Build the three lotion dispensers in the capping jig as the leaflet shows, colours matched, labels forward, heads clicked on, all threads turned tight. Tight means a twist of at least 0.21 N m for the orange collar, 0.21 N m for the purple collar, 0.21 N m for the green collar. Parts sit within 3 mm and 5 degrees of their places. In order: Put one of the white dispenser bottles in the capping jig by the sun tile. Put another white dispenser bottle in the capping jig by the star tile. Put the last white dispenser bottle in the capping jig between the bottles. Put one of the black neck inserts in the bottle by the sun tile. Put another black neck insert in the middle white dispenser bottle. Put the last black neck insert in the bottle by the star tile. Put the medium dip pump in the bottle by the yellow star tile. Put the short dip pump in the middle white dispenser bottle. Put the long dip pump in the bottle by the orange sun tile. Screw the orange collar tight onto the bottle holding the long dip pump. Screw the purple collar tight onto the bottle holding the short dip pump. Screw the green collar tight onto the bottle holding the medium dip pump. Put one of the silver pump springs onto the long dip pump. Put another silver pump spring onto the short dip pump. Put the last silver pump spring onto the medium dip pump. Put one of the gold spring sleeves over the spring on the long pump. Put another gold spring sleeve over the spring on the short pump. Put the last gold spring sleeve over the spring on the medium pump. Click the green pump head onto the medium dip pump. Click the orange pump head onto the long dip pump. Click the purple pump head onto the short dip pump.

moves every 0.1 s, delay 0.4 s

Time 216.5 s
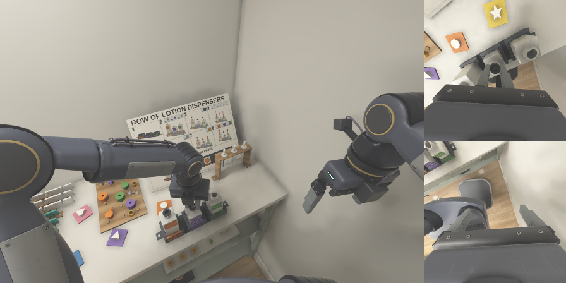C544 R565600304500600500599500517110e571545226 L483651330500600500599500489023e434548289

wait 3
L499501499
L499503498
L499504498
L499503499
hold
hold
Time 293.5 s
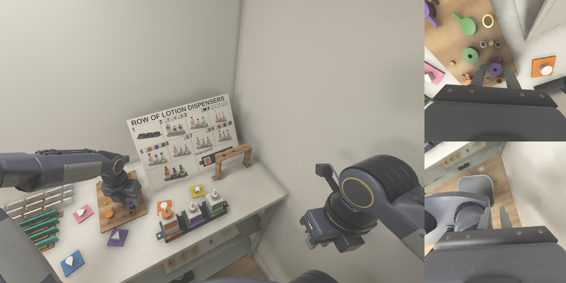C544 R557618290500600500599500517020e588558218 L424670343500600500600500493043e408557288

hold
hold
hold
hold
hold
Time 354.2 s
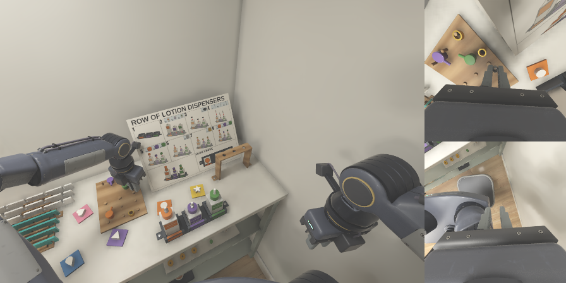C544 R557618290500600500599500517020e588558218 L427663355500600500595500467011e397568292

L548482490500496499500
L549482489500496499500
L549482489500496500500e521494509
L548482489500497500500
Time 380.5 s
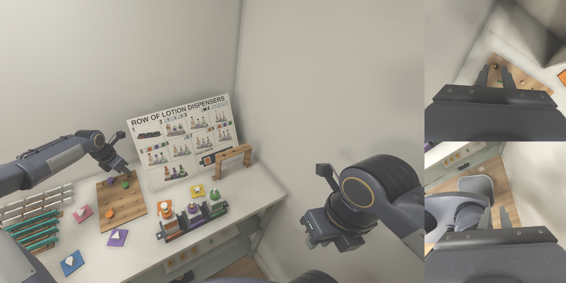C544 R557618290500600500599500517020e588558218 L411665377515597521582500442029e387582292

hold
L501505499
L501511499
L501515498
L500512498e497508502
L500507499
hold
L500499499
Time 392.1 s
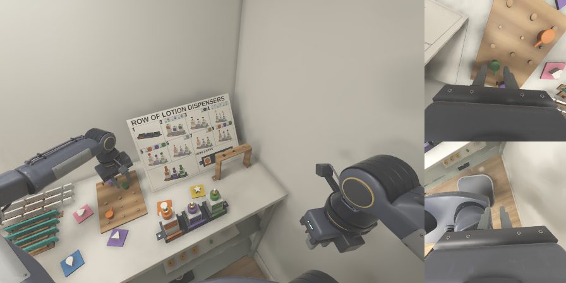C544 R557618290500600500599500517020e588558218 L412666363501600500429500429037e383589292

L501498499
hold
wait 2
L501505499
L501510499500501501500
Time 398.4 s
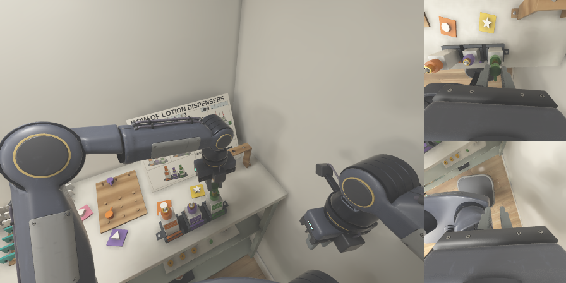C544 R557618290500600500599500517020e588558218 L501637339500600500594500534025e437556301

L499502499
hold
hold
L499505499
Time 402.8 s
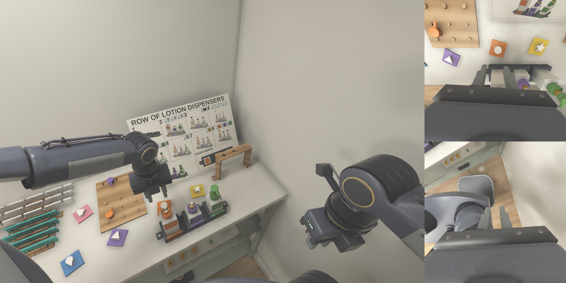C544 R557618290500600500599500517020e588558218 L452648336500600500593499538037e410552282

L451520495500499500500
L451519496500499500500
L453518496
L464514497500499501500
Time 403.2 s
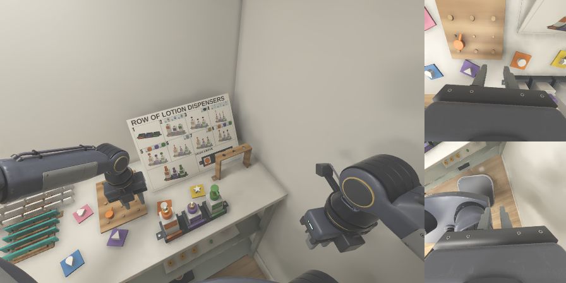C544 R557618290500600500599500517020e588558218 L432656334500600500592500540037e404552277

L475510497
L487504499
hold
L500500499
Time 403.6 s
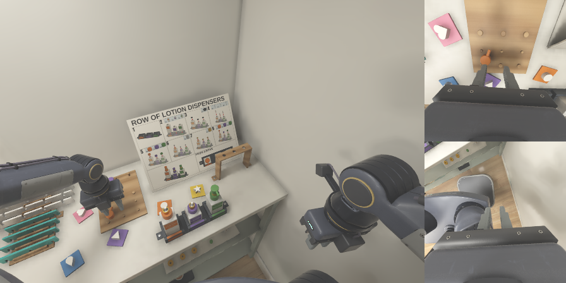C544 R557618290500600500599500517020e588558218 L412664332500600500591500541037e397556274

hold
hold
L501499499
L502499499
hold
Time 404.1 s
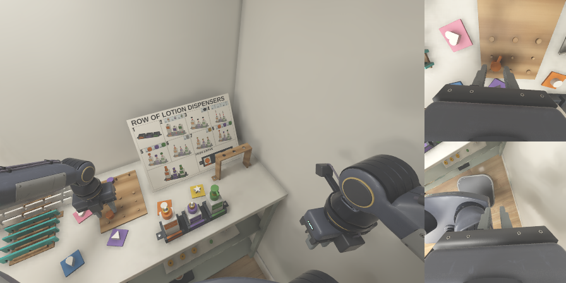C544 R557618290500600500599500517020e588558218 L407666332500600500591500541037e395557273

L502499500
hold
hold
L500500499
L500503499
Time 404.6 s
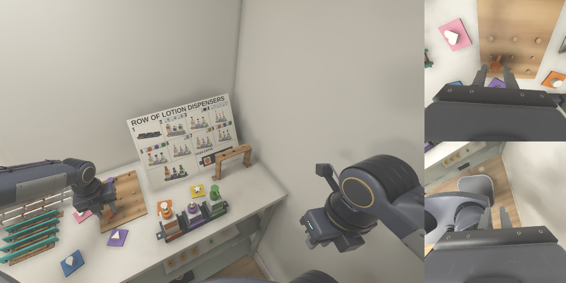C544 R557618290500600500599500517020e588558218 L408666332500600500591500541037e395557273

L500508499
L500511499
L500512500
L500508500
L500504500
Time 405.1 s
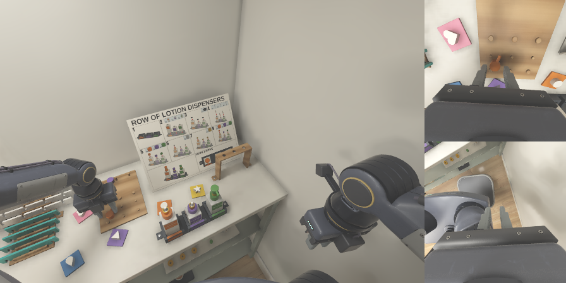C544 R557618290500600500599500517020e588558218 L408666332500600500591500541037e395557274

hold
hold
L500499499500500500477
hold
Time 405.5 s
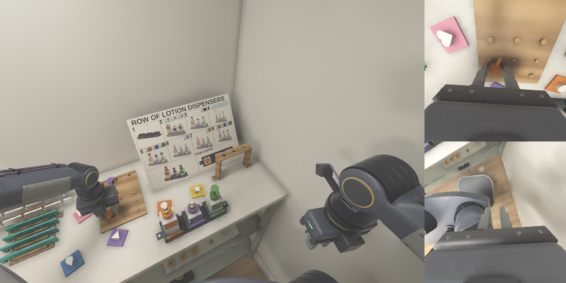C544 R557618290500600500599500517020e588558218 L408671332500600500591500541037e394560276

hold
hold
hold
hold
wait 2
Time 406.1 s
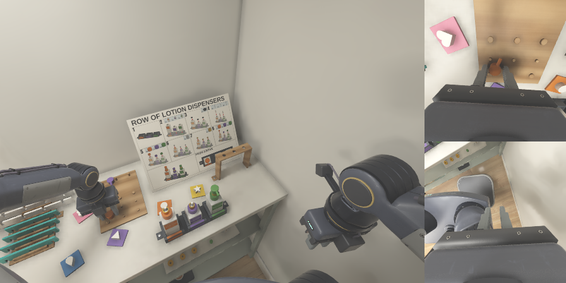C544 R557618290500600500599500517020e588558218 L408671332500600500591500541027e394560276

hold
hold
L499500500
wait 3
L501488499500501500500
L504475498500505500500
L512468497500515500500e504488482
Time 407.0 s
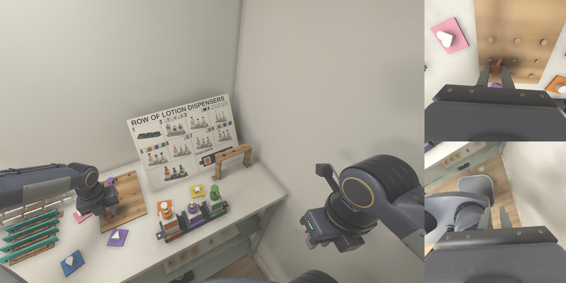C544 R557618290500600500599500517020e588558218 L408671332500600500591500541025e394560276

L519469495500526500500
L523475495500532500500
L525479495500534499500
L526482494500534499500
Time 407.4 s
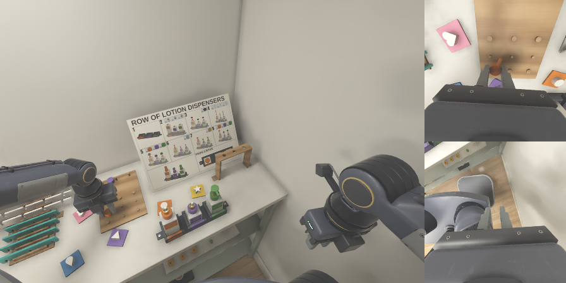C544 R557618290500600500599500517020e588558218 L409665332500600500593500536025e395557274

L525483494500534500500
L525483494500534500500
L525483495500534500500
L525482495500534500500e501498498
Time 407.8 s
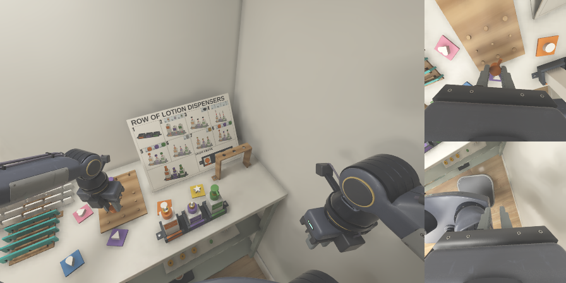C544 R557618290500600500599500517020e588558218 L417656330500600500600500497025e397553269

L526483495500535500500e500499499
L525483494500535500500
L525483494500535500500
L524483495500533500500
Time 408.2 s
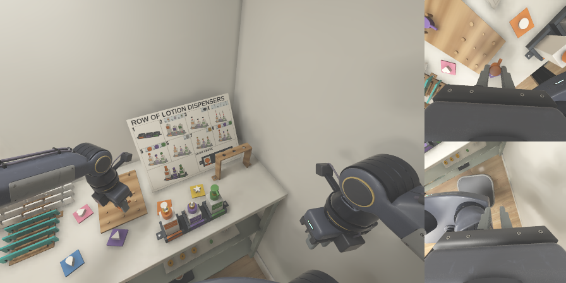C544 R557618290500600500599500517020e588558218 L429648328500600500584500446025e399551266

L525483495500534500500
L525482494500534500500e499503506
L525483494499534500500e498504507
L524483495499534500500e499504509
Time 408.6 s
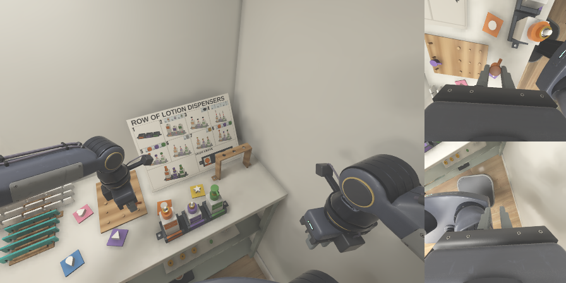C544 R557618290500600500599500517020e588558218 L439641326500600500548501412025e399551266

L525483495500534500500
L525483495500533499500
L525484494500534499500
L524491494500533500500
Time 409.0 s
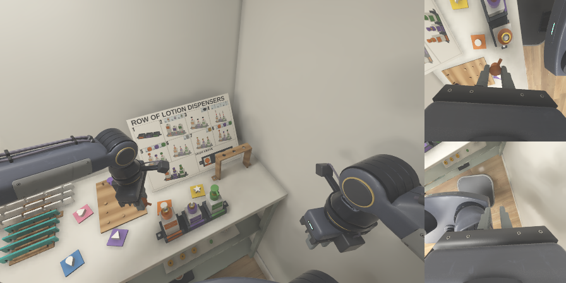C544 R557618290500600500599500517020e588558218 L449634324500600500500500400025e400551268

L522499495500531500500
L515510497500521500500
L506517498500509500500e497510514
L501514498
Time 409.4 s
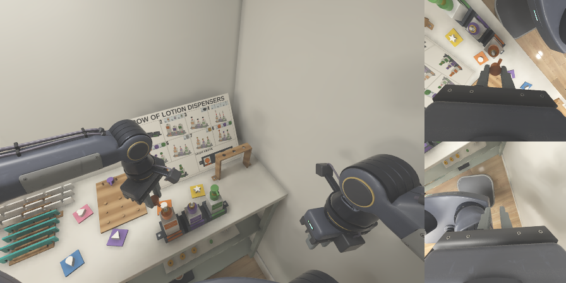C544 R557618290500600500599500517020e588558218 L460627322500600500453500412025e400553272

L500505499
hold
hold
L499502501
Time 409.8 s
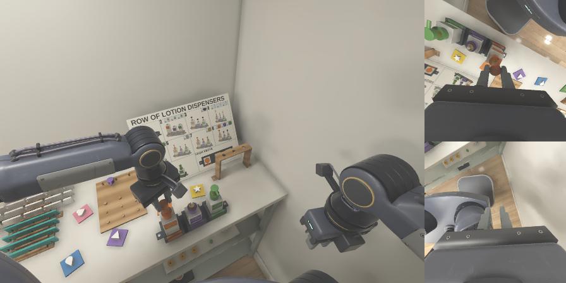C544 R557618290500600500599500517020e588558218 L465632320500600500432500426025e400556279

L499503502
L499504501
L500504500
L500504499
L500503499
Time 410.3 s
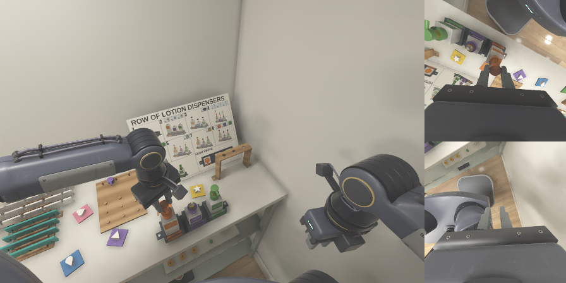C544 R557618290500600500599500517020e588558218 L465632321500600500433500426025e400557280

hold
L500502499
hold
hold
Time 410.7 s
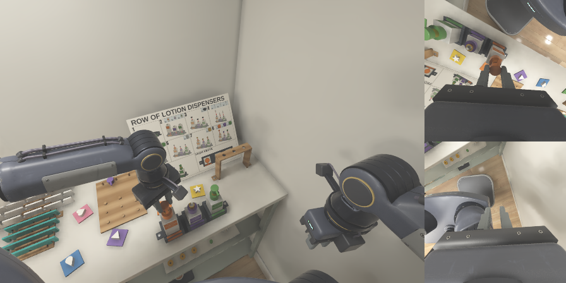C544 R557618290500600500599500517020e588558218 L465634321500600500433500426025e400558281

L500505499
L500508499
L500509499
L500511499
L500512499
L499512499
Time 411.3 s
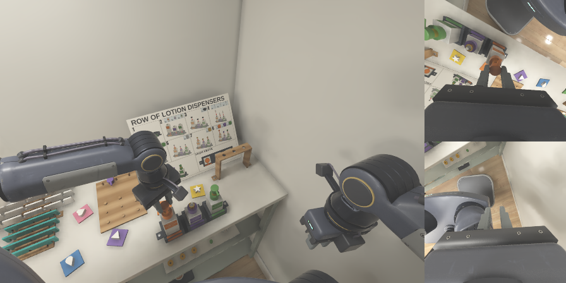C544 R557618290500600500599500517020e588558218 L465635321500600500433500426025e400558282

L499513499
L499515499
hold
hold
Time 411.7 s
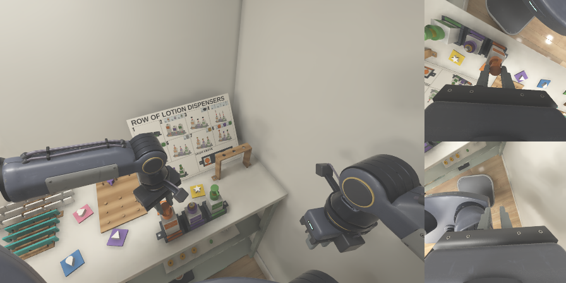C544 R557618290500600500599500517020e588558219 L465636322500600500433500426025e400558283

hold
L500508499
L500501499
L500498499
L500497499
L500496499
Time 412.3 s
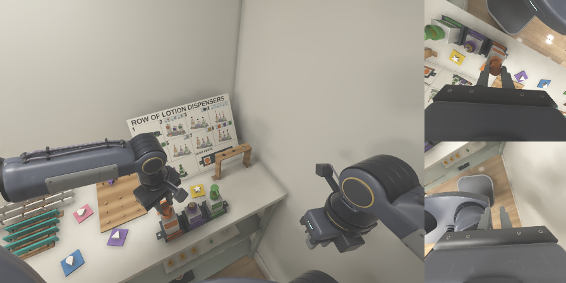C544 R557618291500600500599500517020e588558219 L465636322500600501433500426025e400558283

hold
hold
hold
L500502500
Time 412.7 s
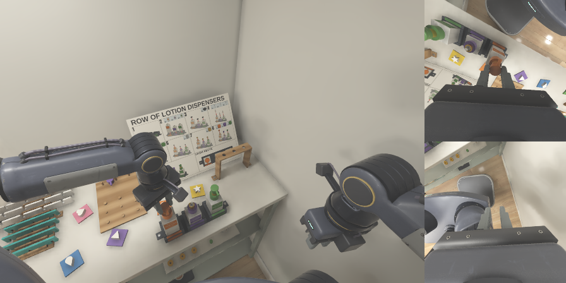C544 R557617290500600500599500517020e588558218 L465636321500600500433500426025e400558282

L500503500500500500512
L500503499
hold
hold
L499498500
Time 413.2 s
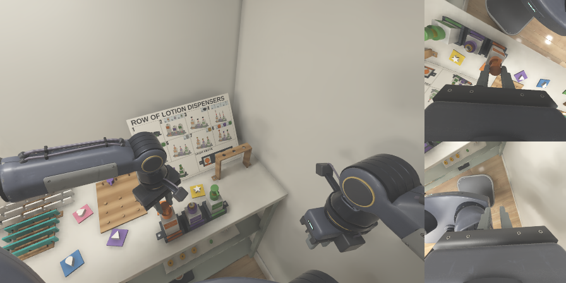C544 R557618290500600500599500517020e588558218 L465635321500600500433500426025e400558282

L499486500500499500500
L497475501500496500500
L490474506500485499500
L481482511500474499500e497493484
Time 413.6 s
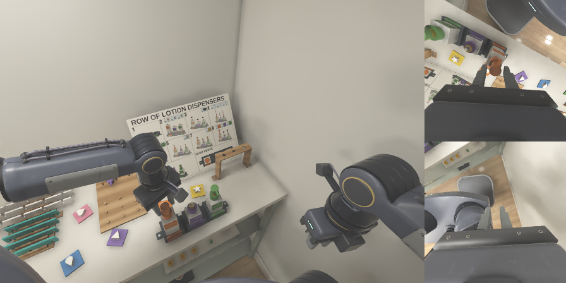C544 R557618290500600500599500517020e588558218 L465636321500600500433500426037e400558282

L476496515499467499500
L474508517499464498500
L475514517500464498500
L475515516500464499500
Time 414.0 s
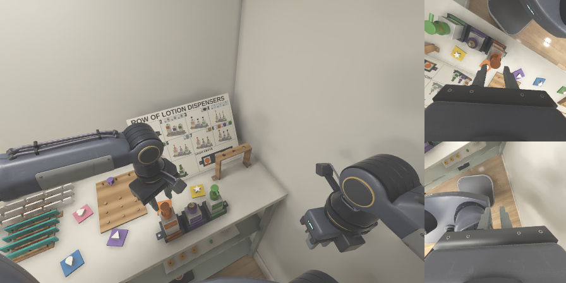C544 R557618290500600500599500517020e588558218 L463628323500600500440500420037e401555278

L475515516500464499500
L476515517501465499500
L475515517501464499500e496504501
L475515517501465498500
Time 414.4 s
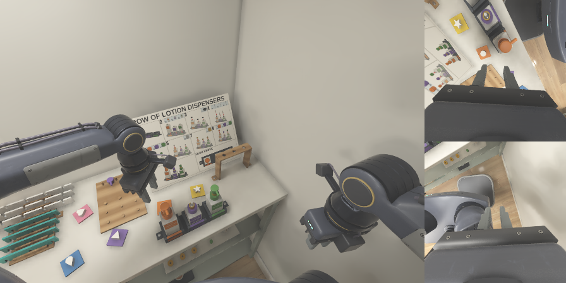C544 R557618290500600500599500517020e588558218 L453630329503600500484500401037e399554274

L474515517501464498500
L475515517501465499500
L475515517501464500500
L475515517501464499500
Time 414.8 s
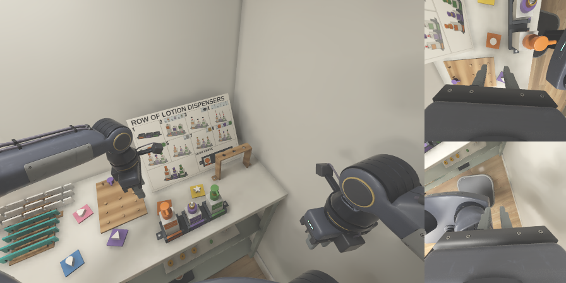C544 R557618290500600500599500517020e588558218 L443636336504600502535500406037e398555274

L475514517502465499500
L474515517502465500500
L474515517502464500500e498506510
L475514516502464500500e498507511
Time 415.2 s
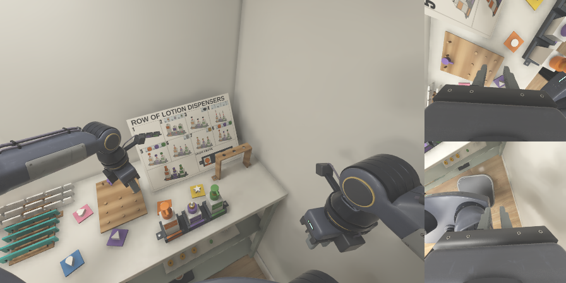C544 R557618290500600500599500517020e588558218 L432643344504600505577500436037e398556275

L474514516502465500500
L474514517502465500500
L474514516502465501500
L475514516502465501500
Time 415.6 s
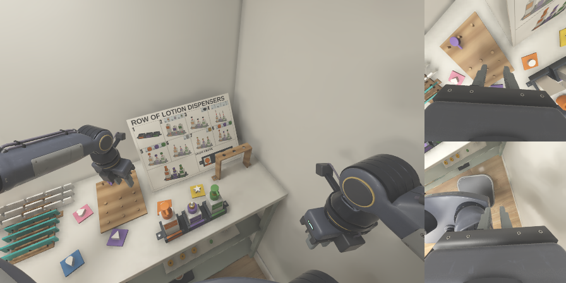C544 R557618290500600500599500517020e588558218 L422649351502600509598500482037e397558279

L474515516502464501500
L474515516501464501500
L474514515501464501500e502515519
L476513515501466501500
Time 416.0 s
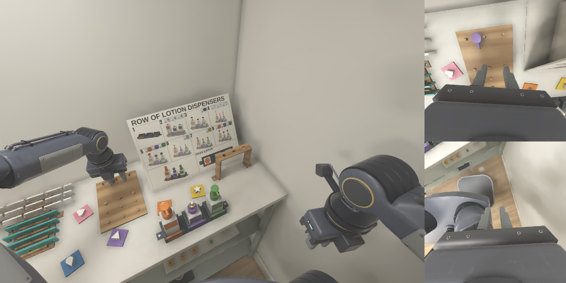C544 R557618290500600500599500517020e588558218 L411656358497599511595500533037e398561284

L480511511501473501500
L486507508501481501500
L492503504501490501500
hold
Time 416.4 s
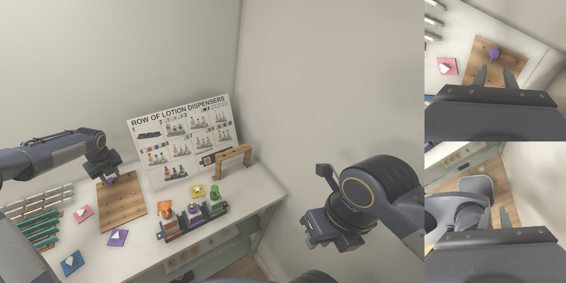C544 R557618290500600500599500517020e588558218 L400662365490599509566500575037e400566292

hold
hold
L501505499
L501511499
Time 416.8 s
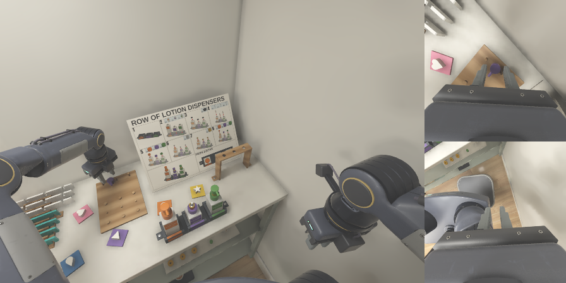C544 R557618290500600500599500517020e588558218 L394666369487599506542500591037e401571297

L501513499
L501511499
L501507499
hold
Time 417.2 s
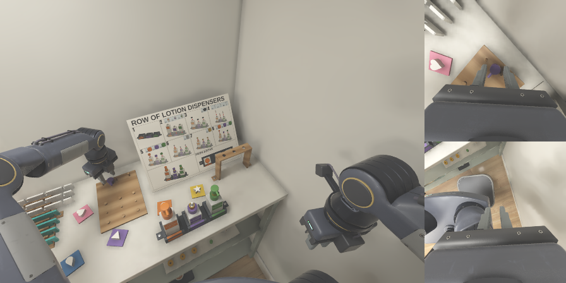C544 R557618290500600500599500517020e588558218 L394667369487599506541500591037e401571297

hold
L500499499500499500477
hold
L500499499
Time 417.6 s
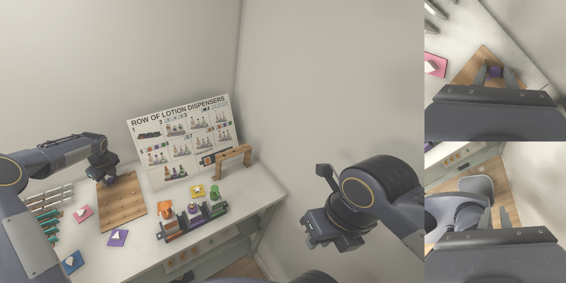C544 R557618290500600500599500517020e588558218 L394672369487599506541500591037e400573299

hold
hold
hold
hold
hold
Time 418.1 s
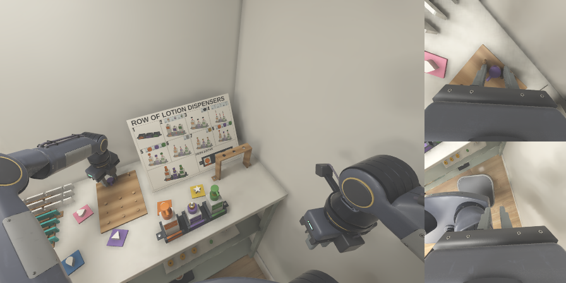C544 R557618290500600500599500517020e588558218 L394672369487599506541500591036e401573299

L501486499
L503472498
L510460495
L520456490500501500500
L533462485e511475482
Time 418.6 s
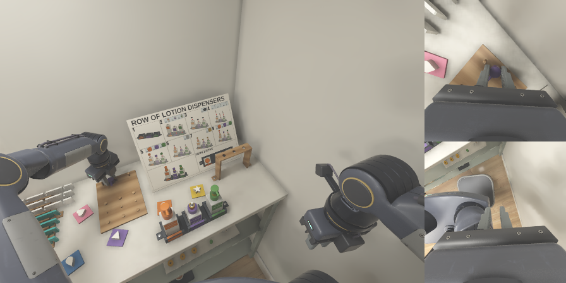C544 R557618290500600500599500517020e588558218 L394672369487599506541500591025e401573299

L542472481500501500500e512478483
L548482478e514480486
L550487478500501500500e515481489
L552489477e516483490
